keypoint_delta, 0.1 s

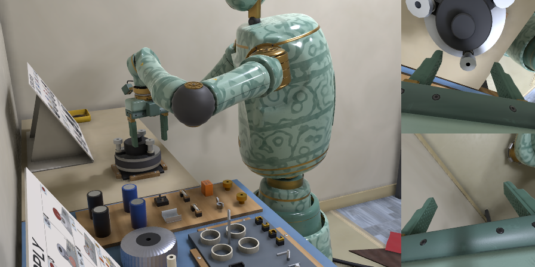R 241 576 1898, 2 100 1, 0 1 -100, 110. L -155 403 1144, 0 100 0, 84 0 54, 80. Base. Camera 1328, -1 32 95, 100 3 0

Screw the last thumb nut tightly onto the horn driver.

R500500500 L500494500 B500500500
